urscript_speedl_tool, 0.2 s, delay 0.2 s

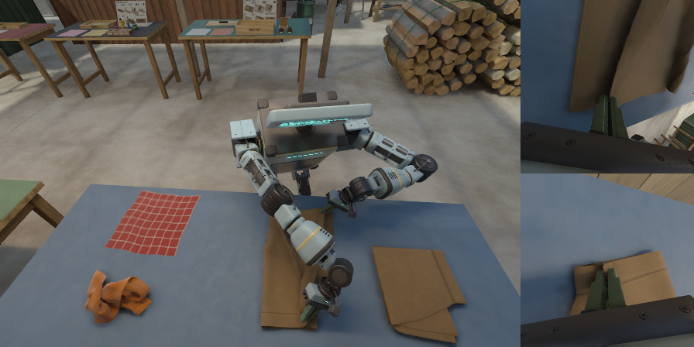R 118 907 202, -51 74 -43, -84 -53 8, 5. L 257 906 627, -56 82 6, -82 -57 10, 2. Base. Camera 1736, -3 72 69, 100 4 0

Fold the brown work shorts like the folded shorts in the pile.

speedl(in_tool([0.000, 0.000, 0.000, 0.00, 0.00, 0.00]), a=5) # right
rq_move(213) # right
speedl(in_tool([0.000, 0.000, 0.000, 0.00, 0.00, 0.00]), a=5) # left
rq_move(217) # left
set_base([0.000, 0.000, 0.00])
